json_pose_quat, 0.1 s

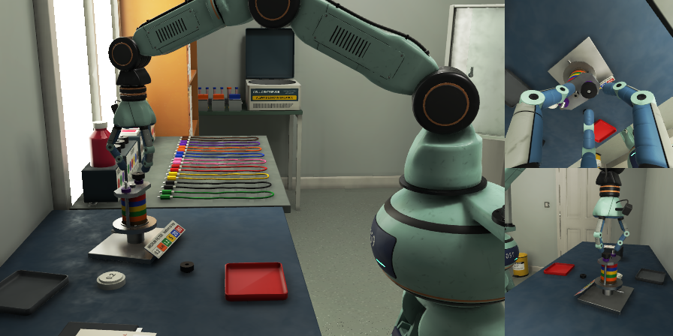R 618 -207 193, -1 0 -100, -99 -14 1, 49, tips 0 -32 147, 28 16 147, -28 16 147. Base. Camera 416 1029 516, -5 -96 -26, -100 5 0
{"arm": {"position": [0.618, -0.207, 0.193], "rotation": [0.003, 0.754, -0.657, -0.003], "gripper": 0.049, "thumb": [0.000, -0.032, 0.147], "index": [0.028, 0.016, 0.147], "middle": [-0.028, 0.016, 0.147]}, "base": [0.000, 0.000, 0.000]}

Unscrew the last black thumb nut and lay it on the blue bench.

{"arm": {"position": [0.618, -0.207, 0.182], "rotation": [0.000, 0.754, -0.657, 0.000], "gripper": 0.040, "thumb": [0.000, -0.028, 0.147], "index": [0.024, 0.014, 0.147], "middle": [-0.025, 0.015, 0.147]}}
